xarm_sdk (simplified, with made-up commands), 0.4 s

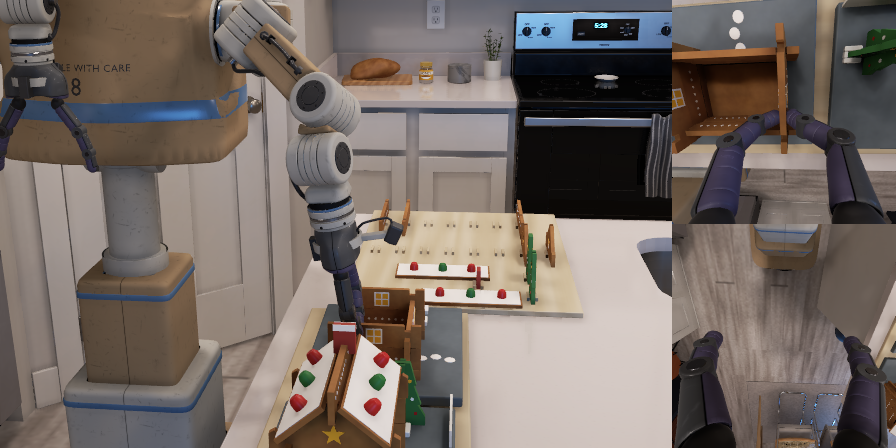R 347 7 290, 0 0 -100, 0 100 0, 126, tips 0 -74 146, 0 74 147. L 482 488 105, -5 18 -98, 100 0 -5, 2, tips 0 9 146, 0 -10 146. Base. Camera 1588 616 604, -94 -13 -30, -13 99 -2
right.set_servo_cartesian([347.4, 7.3, 290.5, -179.8, -0.1, -180.0])
right.set_gripper_position(850)
right.move_thumb(0.0, -74.4, 146.1)
right.move_index(0.0, 73.6, 146.7)
left.set_servo_cartesian([481.5, 487.9, 105.2, -177.0, -10.5, 89.6])
left.set_gripper_position(13)
left.move_thumb(0.0, 8.8, 145.6)
left.move_index(0.0, -9.6, 146.5)
base.move(0.0, 0.0, 0.0)

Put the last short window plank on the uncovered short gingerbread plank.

right.set_servo_cartesian([347.3, 7.5, 290.5, -179.9, -0.1, -180.0])
left.set_servo_cartesian([480.8, 487.7, 104.8, -177.0, -10.5, 89.6])
left.set_gripper_position(31)
left.move_thumb(0.0, 11.1, 145.8)
left.move_index(0.0, -11.8, 146.6)
